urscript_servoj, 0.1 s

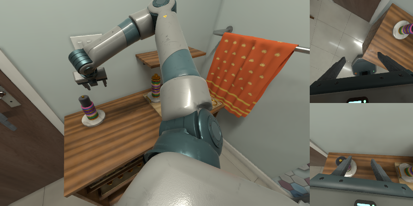R joints -41 126 36 122 65 -73 -72, 618 -455 245, 49 -41 -77, -65 -76 -1, 77. L joints 101 10 -77 84 -81 105 -104, 602 -27 305, 0 0 -100, 0 -100 0, 128. Torso joints 630. Base. Head -66 41. Camera 89 -79 603, 30 -69 -66, -92 -40 0
servoj([-0.7220, 2.2050, 0.6213, 2.1346, 1.1381, -1.2825, -1.2573]) # right
rq_move(102) # right
servoj([1.7569, 0.1702, -1.3474, 1.4590, -1.4124, 1.8410, -1.8102]) # left
rq_move(0) # left
set_torso([0.630])
set_base([0.000, 0.000, 0.0000])
set_head([-1.1597, 0.7184])

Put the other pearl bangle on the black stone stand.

servoj([-0.6269, 2.1053, 0.5601, 2.1569, 1.1591, -1.3983, -1.2396]) # right
servoj([1.7564, 0.1711, -1.3477, 1.4605, -1.4129, 1.8407, -1.8099]) # left
set_base([0.000, 0.000, -0.0002])
